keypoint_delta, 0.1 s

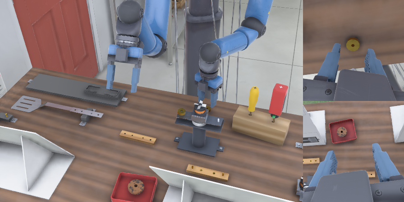R -126 689 905, -16 82 -54, -97 -3 25, 66. L 172 955 1142, 0 100 0, -76 0 65, 46. Base. Camera 1009, -3 64 77, 100 5 0

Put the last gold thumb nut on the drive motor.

R500500500 L500502501500501500500501500 B500500500
